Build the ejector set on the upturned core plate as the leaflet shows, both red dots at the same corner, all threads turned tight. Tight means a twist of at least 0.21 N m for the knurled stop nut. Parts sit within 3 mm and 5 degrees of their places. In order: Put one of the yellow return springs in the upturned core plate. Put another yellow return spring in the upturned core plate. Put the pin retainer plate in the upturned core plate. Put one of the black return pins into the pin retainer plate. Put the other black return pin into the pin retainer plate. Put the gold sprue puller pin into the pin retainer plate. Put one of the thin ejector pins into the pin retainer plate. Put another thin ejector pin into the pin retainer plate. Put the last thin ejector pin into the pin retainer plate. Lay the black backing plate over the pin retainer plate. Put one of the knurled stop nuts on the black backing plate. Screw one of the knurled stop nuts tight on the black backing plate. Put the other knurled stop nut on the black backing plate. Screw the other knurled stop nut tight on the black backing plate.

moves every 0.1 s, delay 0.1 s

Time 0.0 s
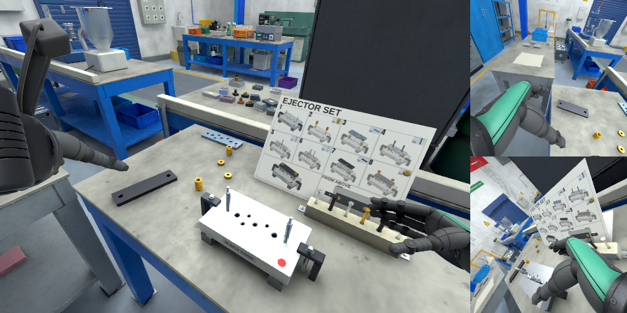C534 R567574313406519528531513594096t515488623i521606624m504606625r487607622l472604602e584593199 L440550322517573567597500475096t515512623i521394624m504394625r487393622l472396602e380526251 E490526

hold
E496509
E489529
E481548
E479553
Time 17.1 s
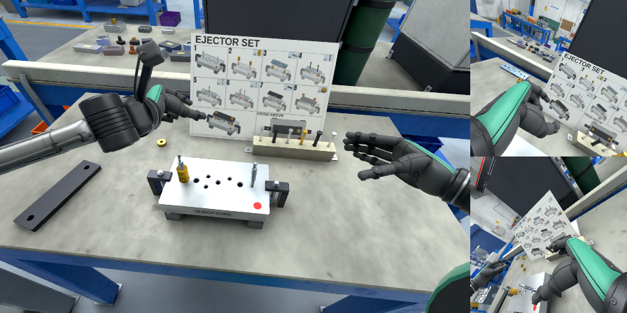C547 R559570321404519519522513597096t515488623i521606624m504606625r487607622l472604602e586589209 L473573358565557551561501421029t515484625i515423625m507457574r490460566l479461560e391551260 E485539

L461525528501487499500e501508498
L461524528501487499500e504510499
L461524528502487499500e506512501
L461524528502487499500e508511504
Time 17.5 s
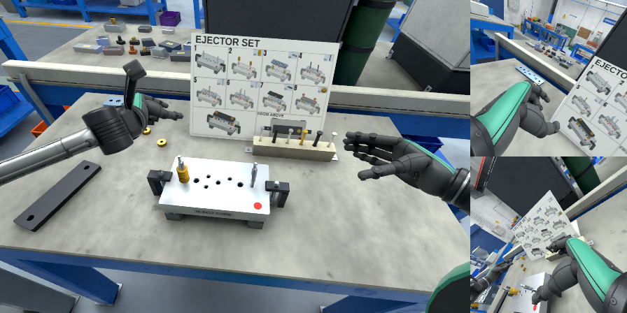C547 R559570322404519519522513597096t515488623i521606624m504606625r487607622l472604602e586589209 L455584371555555563575501434029t515484625i515423625m507457574r490460566l479461560e392555260 E485539

L462526528501487499500e511512506
L462525529501486499500e514511508
L462524529502486499500e516510510
L462524529502487499500
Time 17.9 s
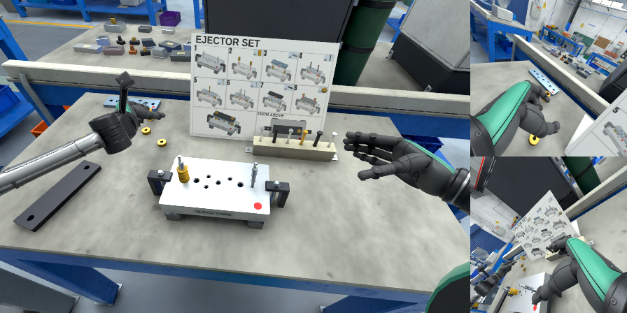C547 R559570322404519519522513597096t515488623i521606624m504606625r487607622l472604602e586589209 L438595383542553574587500450029t515484625i515423625m507457574r490460566l479461560e398560263 E485539

L462524528501487499500
L465522526501488499500
L479514516501492500500
L493505506
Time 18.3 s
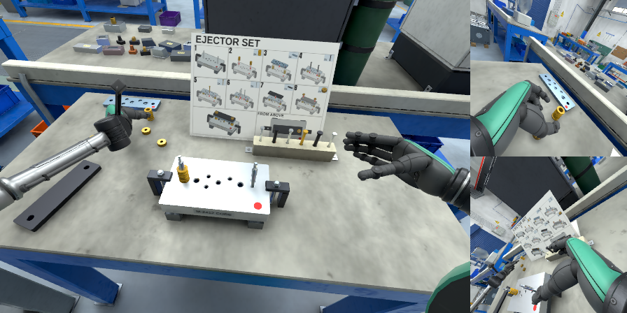C547 R559570321404519519522513597096t515488623i521606624m504606625r487607622l472604602e586589209 L424604394531552580593500463029t515484625i515423625m507457574r490460566l479461560e407563268 E485539

L499499501
L500499500500499500500
hold
hold
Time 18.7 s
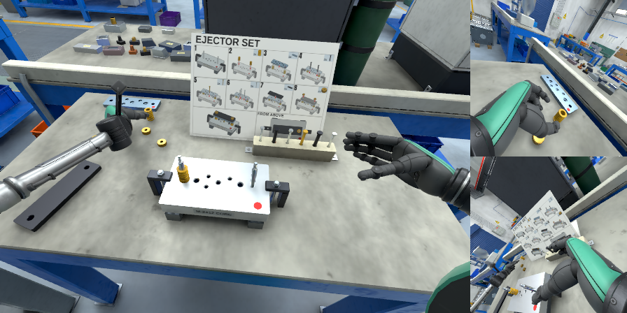C547 R559570321404519519522513597096t515488623i521606624m504606625r487607622l472604602e586589209 L424604394530552580594500465029t515484625i515423625m507457574r490460566l479461560e407564268 E485539

hold
L503505509
L507511518
L509513521
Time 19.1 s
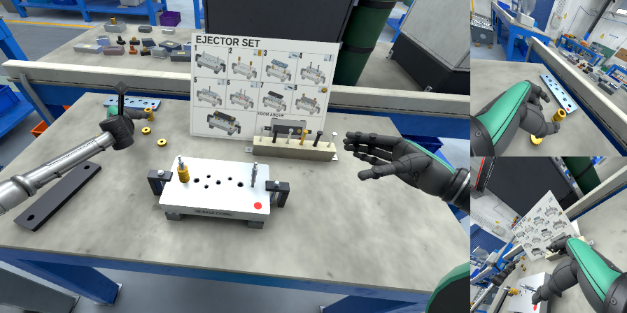C547 R559570322404519519522513597096t515488623i521606624m504606625r487607622l472604602e586589210 L425606398530552580594500465029t515484625i515423625m507457574r490460566l479461560e413564272 E485539

L507512519
L505508513
L503504508
L501502504
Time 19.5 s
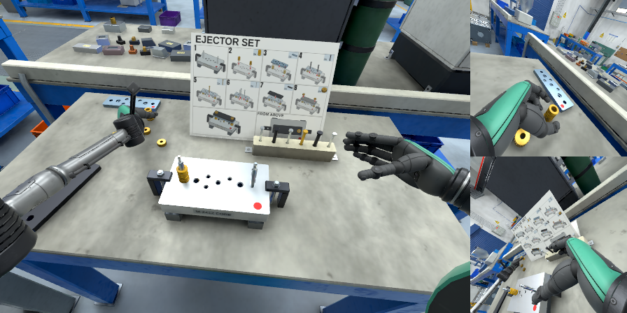C547 R559570321404519519522513597096t515488623i521606624m504606625r487607622l472604602e586589209 L427610404530552580594500465029t515484625i515423625m507457574r490460566l479461560e424563277 E485539

hold
hold
hold
Lt500494500i500505500
hold
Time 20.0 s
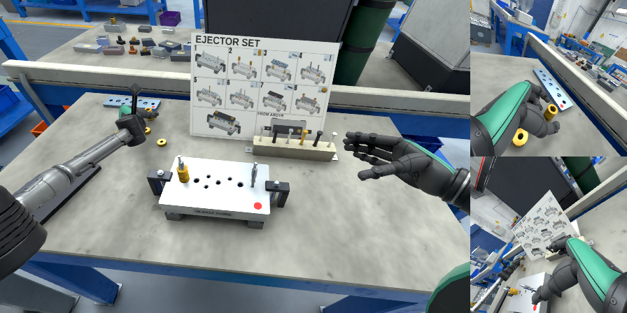C547 R559570321404519519522513597096t515488623i521606624m504606625r487607622l472604602e586589209 L428611404530552580594500465027t515483625i515424625m507457574r490460566l479461560e425563277 E485539

Lt500494500i500505500
Lt500495500i500505500
Lt500495500i500505500
Lt499495500i500505500
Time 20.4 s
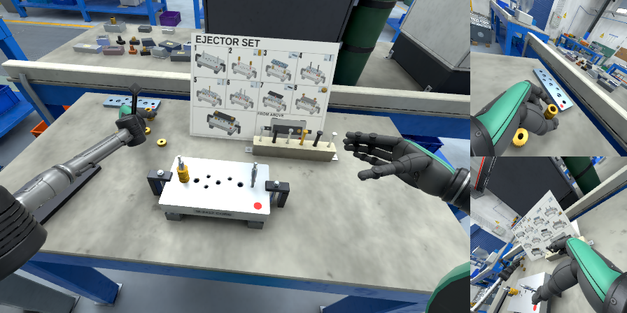C547 R559570321404519519522513597096t515488623i521606624m504606625r487607622l472604602e586589209 L428611404530552580594500465017t516476625i515431625m507457574r490460566l479461560e425563277 E485539

Lt499495500i500505500
Lt500495500i500505500
Lt500494500i500505500
Lt500497499i500503499
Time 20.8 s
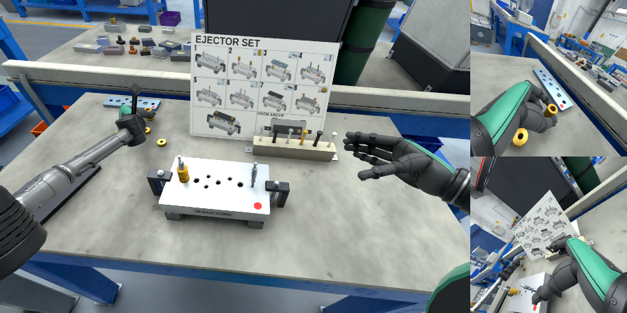C547 R559570321404519519522513597096t515488623i521606624m504606625r487607622l472604602e586589209 L428611404530552580594500465010t515471625i515435626m507457574r490460566l479461560e425563277 E485539

Lt501491497i502510497m500500499r500500498l500500499
Lt501485495i502516495m500500497r500500497l500500497
Lt502482494i503517494r500500497l501500497
Li503517494m500500497r500500497
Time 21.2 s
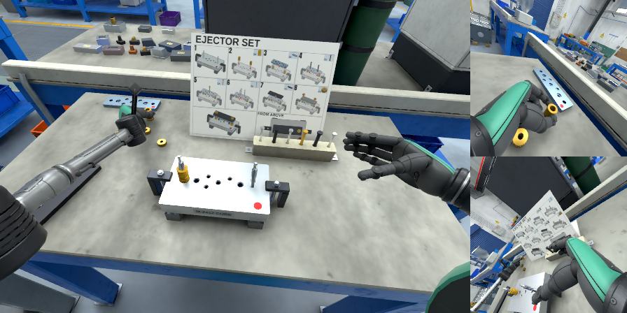C547 R559570321404519519522513597096t515488623i521606624m504606625r487607622l472604602e586589209 L428611404530552580594500465008t515470624i515436625m507457571r490460563l479461557e425563277 E485539

Lm500500497r500500497l501499498
Lm500500497l500500498
Lm500500497r500500497l500500498
L500495499m500500497l500500498
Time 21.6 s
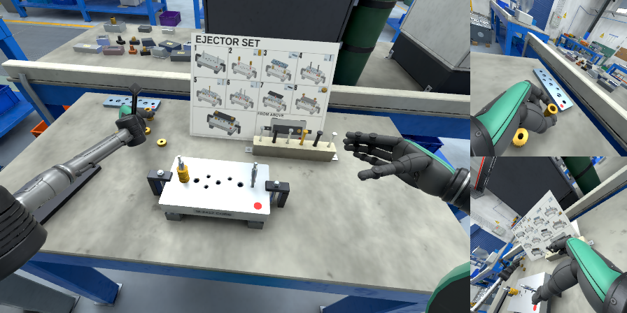C547 R559570321404519519522513597096t515488623i521606624m504606625r487607622l472604602e586589209 L428611404530552580594500465008t515470624i516436625m507457568r490460560l479460555e425563277 E485539

L500487499m500500497r500499497l500499498
L500475500500501500500e482490498
L500462500500503500500m500499498r500499498l500499498e475485497
L499453499500504500500e473482496
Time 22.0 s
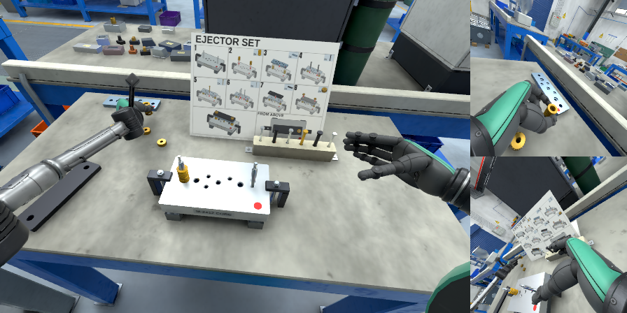C547 R559570321404519519522513597096t515488623i521606624m504606625r487607622l472604602e586589209 L428600404531552580593500463008t515470624i516436625m507456565r490459557l478459552e418559276 E485539

L499448499500506500500e475480496
L500445500500507500500m500499499r500498499l500499499e478478497
L499445500500507500500e482477498
L499445500500506500500e485476499
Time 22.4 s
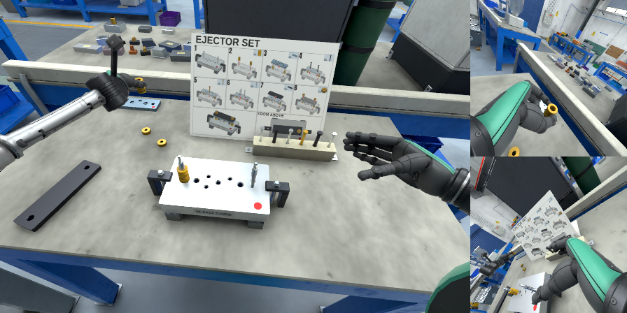C547 R559570322404519519522513597096t515488623i521606624m504606625r487607622l472604602e586589209 L428578404538552577589500455009t515470624i516436625m507455563r490457556l478458551e409550275 E485539

L499445500500506500500e488475499
L500447500499507500500e492476500
L499445500500507500500e494475500
L503446496500507500500e494476499
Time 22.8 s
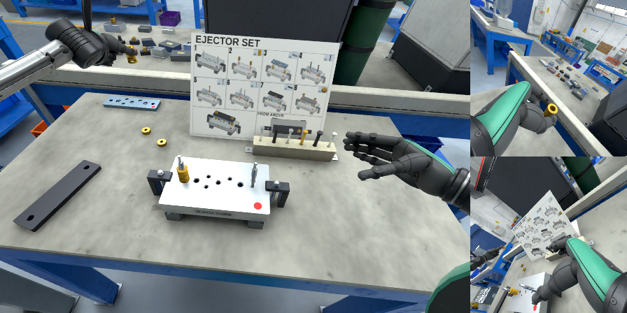C547 R559570322404519519522513597096t515488623i521606624m504606625r487607622l472604602e586589209 L428554404545552573585500447009t515470624i516436625m507455563r490457556l478458551e405540275 E485539

L509449490500509500500e491479496
L519459482500511500500e487486492
L528475473500512500500e483494488
L534487466500513500500e481500485
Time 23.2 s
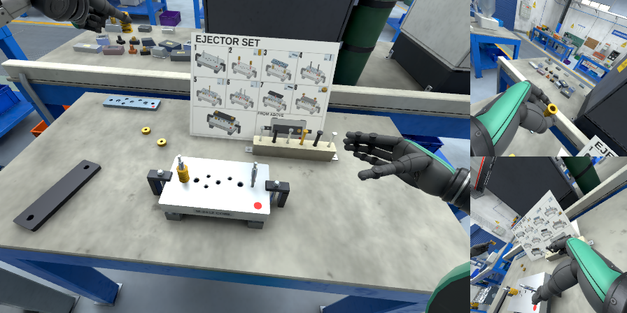C547 R559570321404519519522513597096t515488623i521606624m504606625r487607622l472604602e586589209 L436537397555552565576500435009t515470624i516436625m507455563r490457556l478458551e399533271 E485539

L537495463500513500500e482503484
L538500463500513500500e485504486
L539502464499513499500e488504488
L539502464499513499500e490503490
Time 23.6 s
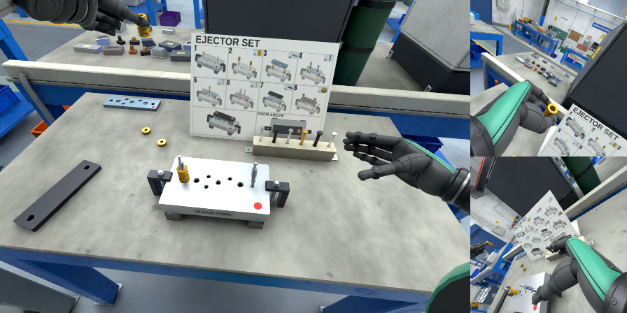C547 R559570322404519519522513597096t515488623i521606624m504606625r487607622l472604602e586589209 L452535380567552554563500422009t515470624i516436625m507455563r490457556l478458551e392535265 E485539

L538501463500513500500
L538501463500513500500
L539500463500513500500
L539501464499513500500e497500496
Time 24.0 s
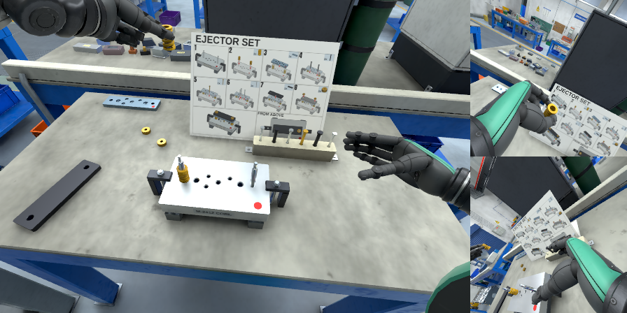C547 R559570321404519519522513597096t515488623i521606624m504606625r487607622l472604602e586589209 L469535364575552541547501412009t515470624i516436625m507455563r490457556l478458551e389536262 E485539

L539501464499513500500e498499498
L539500464500512500500e499500499
L538501464500512499500e501501501
L539500464500513499500
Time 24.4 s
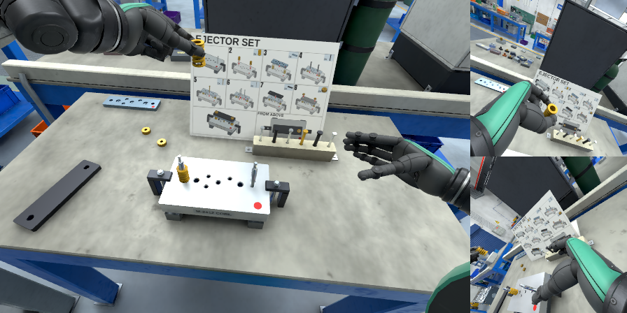C547 R559570321404519519522513597096t515488623i521606624m504606625r487607622l472604602e586589209 L486535348582551527531501405009t515470624i516436625m507455563r490457556l478458551e389536261 E485539

L539501463499513500500
L538502464500513500500
L537507465500513500500
L533518470500513500500t503483495e507507506
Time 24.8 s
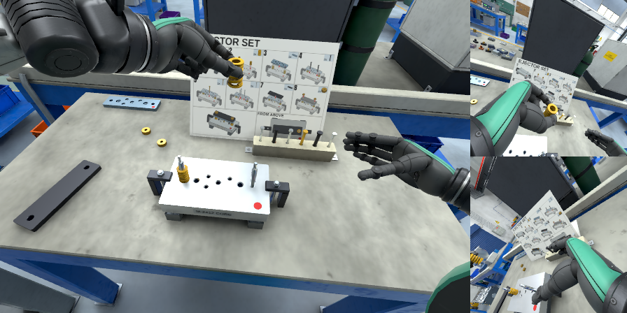C547 R559570321404519519522513597096t515488623i521606624m504606625r487607622l472604602e586589209 L503537331585551511512500401009t515470624i516436625m507455563r490457556l478458551e392538264 E485539

L524533478500512500500e503513501
L515544487500510500500e501520497
L506550495500508500500e499524494
L501552499499507500500e499522493
